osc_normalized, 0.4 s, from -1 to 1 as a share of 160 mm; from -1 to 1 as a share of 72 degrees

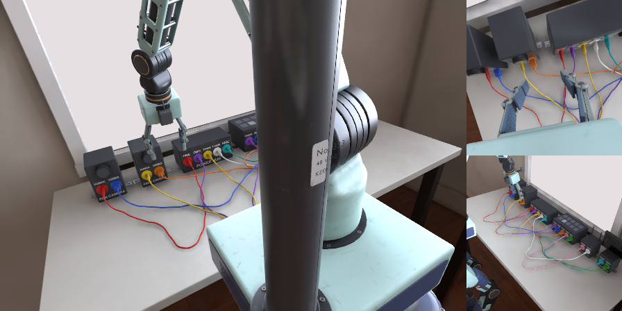R 522 120 936, 30 0 -95, -1 -100 0, 80. Base. Camera -217 245 1303, 79 -36 -50, -46 -88 -10

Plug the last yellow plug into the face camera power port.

[-0.140, -0.348, 0.259, -0.003, -0.023, 0.001, -0.17, 0.000, 0.000, 0.000]
